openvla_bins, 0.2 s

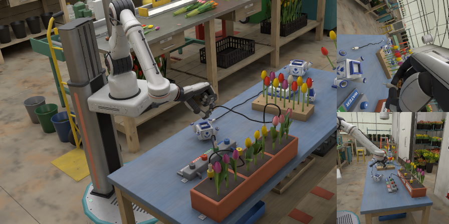R 189 3 1692, 69 67 26, 44 -68 59, 0, tips 24 52 153, 26 78 156, 9 63 89, -14 60 80, -31 60 72. Base. Camera 997, -11 -88 -47

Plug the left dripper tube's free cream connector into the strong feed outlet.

116 136 99 102 140 100 0 128 128 128 128 128 128 128 128 128 128 128 128 128 128 128 128 128 128
